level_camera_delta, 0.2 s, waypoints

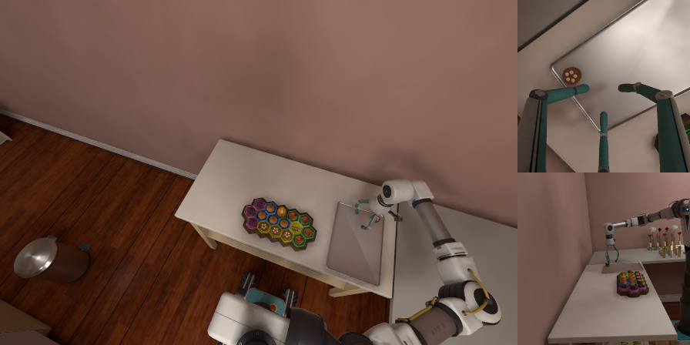R 489 1017 361, 0 100 -1, -99 -1 -16, 62, tips 0 -38 199, 33 19 200, -32 19 200. Base. Camera 1088, 0 85 52, 100 1 0

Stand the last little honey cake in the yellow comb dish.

R573510514501500500501t500500500i501501500m500500500 B500499500
